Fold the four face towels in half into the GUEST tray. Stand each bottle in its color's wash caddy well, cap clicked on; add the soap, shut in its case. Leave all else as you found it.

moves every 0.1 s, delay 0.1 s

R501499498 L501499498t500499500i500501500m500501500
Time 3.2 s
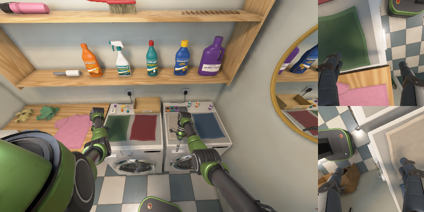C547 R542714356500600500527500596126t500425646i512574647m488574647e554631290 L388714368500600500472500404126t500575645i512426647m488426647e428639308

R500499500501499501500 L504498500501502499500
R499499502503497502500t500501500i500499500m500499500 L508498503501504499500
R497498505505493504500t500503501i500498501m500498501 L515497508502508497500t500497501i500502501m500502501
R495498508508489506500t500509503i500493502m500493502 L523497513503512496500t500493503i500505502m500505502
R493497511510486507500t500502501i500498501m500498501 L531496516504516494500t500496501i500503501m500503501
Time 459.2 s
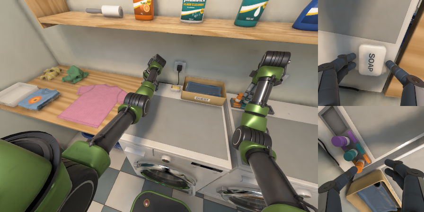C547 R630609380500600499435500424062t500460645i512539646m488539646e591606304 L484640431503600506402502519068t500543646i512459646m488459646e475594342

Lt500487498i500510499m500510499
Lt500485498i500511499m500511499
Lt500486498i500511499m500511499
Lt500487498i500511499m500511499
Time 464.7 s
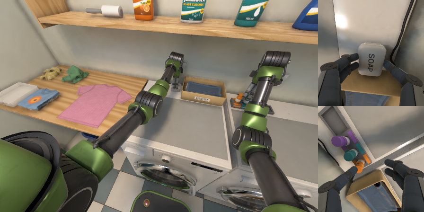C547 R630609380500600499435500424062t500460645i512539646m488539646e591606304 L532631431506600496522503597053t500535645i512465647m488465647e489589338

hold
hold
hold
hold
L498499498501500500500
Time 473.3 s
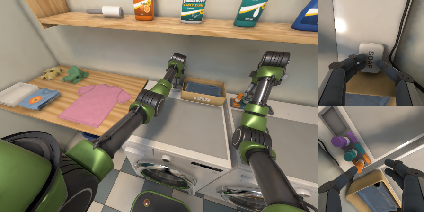C547 R630609380500600500435500424062t500460645i512539646m488539646e591606305 L533632432500600500523500597023t500520645i512480646m488480646e491587339

Lt500506502
L498515497m500499501
L498517497
L498518497t500507502
L498520497
L498521497497500501500
L498523497t500507502i500498501
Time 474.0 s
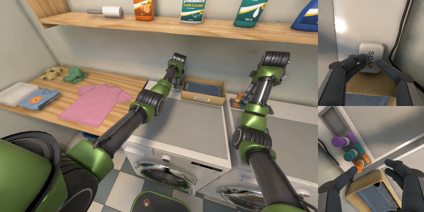C547 R630609380500600500435500424062t500460645i512539646m488539646e591606305 L533632433500600500523500597023t500520645i512480646m488480646e491587339

L498524497t500508502
L498525496t500508503
hold
Lt500508503
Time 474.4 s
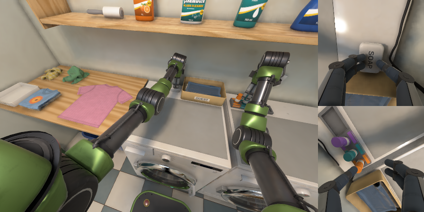C547 R630609381500600500435500424062t500460645i512539646m488539646e591606306 L533632433500600499523501597023t500520645i512480646m488480646e491585340

Lt500509503
Li500498502m500498502
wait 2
L498524497t500510504i500497502
L498522497
L498519497m500497502
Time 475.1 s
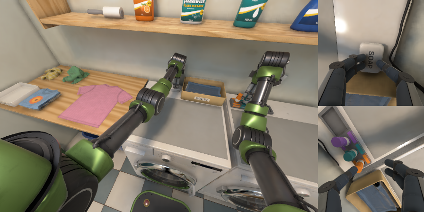C547 R630609381500600500435500424062t500460645i512539646m488539646e591606306 L533632433500600499523501597023t500521645i512480646m488480646e492585340

L498517497
L498514497498500500500t500511503
L498511496i500497501
L498509497499500500500t500512503m500497501
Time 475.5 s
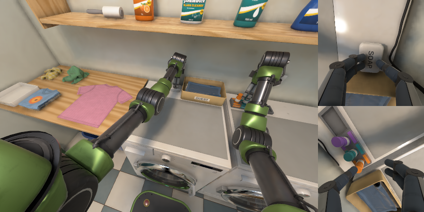C547 R630609381500600500435500424062t500460645i512539646m488539646e591606305 L533632433500600499523501597023t500520646i512480647m488480647e491585340

L498506497
L498503497
L498501497m500498500
L498500498500500500500t500506501i500499500
